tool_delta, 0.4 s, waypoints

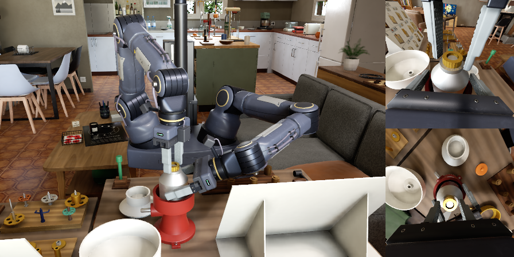R -51 396 762, 0 100 1, 47 -1 88, 46. L -53 459 763, -91 40 6, 7 0 100, 100. Base. Camera 614, 0 36 93, 100 0 0

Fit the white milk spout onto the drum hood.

R509496460501500486500 L498503446500500499500 B501500500
